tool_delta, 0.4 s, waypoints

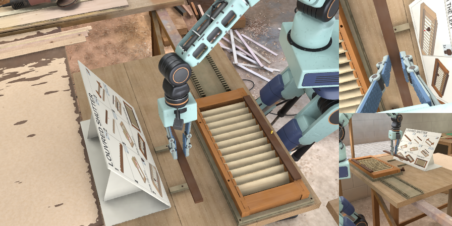R 8 961 754, 4 99 -15, -96 -1 -29, 23. Camera 1056, -2 73 69, 100 2 0

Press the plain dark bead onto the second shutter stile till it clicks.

R500411500501499500487
